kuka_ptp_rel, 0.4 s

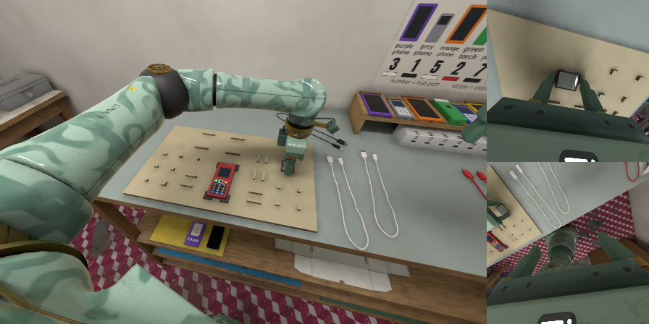R joints 143 38 -105 97 -98 121 -165, 471 -190 297, 0 0 -100, 0 -100 0, 110. L joints 100 20 -97 79 121 -100 16, 565 93 32, 0 1 -100, -96 -28 0, 50. Torso joints 255. Base. Head 28 47. Camera 172 37 439, 60 32 -73, 47 -88 0

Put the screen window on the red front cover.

L: PTP_REL {A1 -0.30, A2 -0.07, A3 -0.02, A4 -0.19, A5 -0.27, A6 0.20, A7 -0.19}
L: GRIP(47.2)
